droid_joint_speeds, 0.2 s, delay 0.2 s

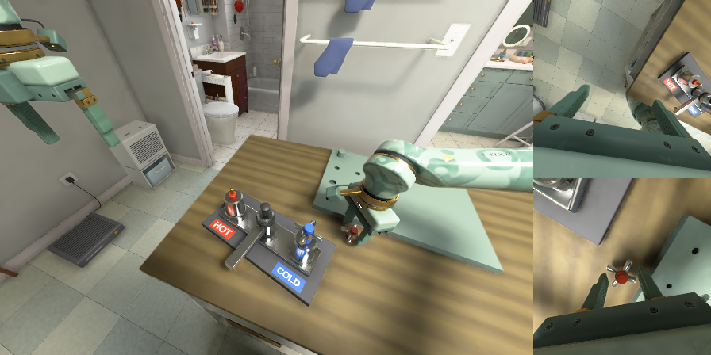R joints 113 46 -112 119 -115 90 -59, 435 -194 34, -1 -1 -100, 97 25 -1, 50. L joints 150 64 -115 103 164 -134 87, 436 369 272, 0 0 -100, 0 -100 0, 110. Torso joints 261. Base. Camera 181 7 441, 73 6 -69, 8 -100 0

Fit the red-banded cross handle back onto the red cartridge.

[-0.01, 0.00, -0.01, 0.00, -0.01, -0.01, 0.00, 0.55, 0.00, -0.01, 0.00, 0.00, 0.00, 0.00, 0.00, 0.00, 0.000, 0.000, 0.000, 0.00]
